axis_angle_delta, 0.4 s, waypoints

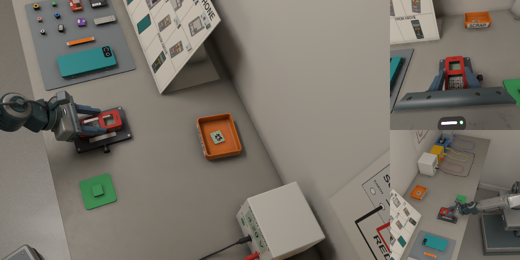R 612 147 51, 75 -25 -61, -32 -95 -1, 49. Base. Camera 422 -360 975, 36 32 -88, 77 -63 9

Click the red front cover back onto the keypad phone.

position: -0.1 0.0 -0.6; rotation: 0.02 -1.00 0.07 0.5; gripper: 3.8
base: 0.0 0.0 0.0
